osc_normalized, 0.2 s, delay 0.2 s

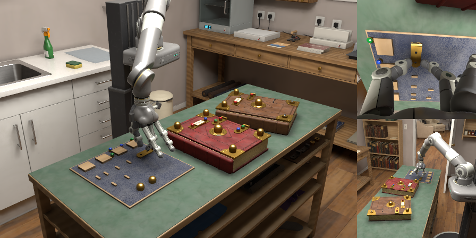R 413 -540 920, 0 0 -100, 99 -17 0, 21, tips 0 -23 176, 30 125 157, 0 21 178, -30 122 159. Base. Camera 1200 -1557 1616, -48 77 -42, 85 53 0

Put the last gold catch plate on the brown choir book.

[0.001, -0.002, -0.038, 0.003, 0.003, 0.001, 0.73, 0.000, 0.000, 0.000, 0.000, 0.000, 0.000, 0.000, 0.000, 0.000, 0.000, 0.000, 0.000, 0.000, 0.000, 0.000]
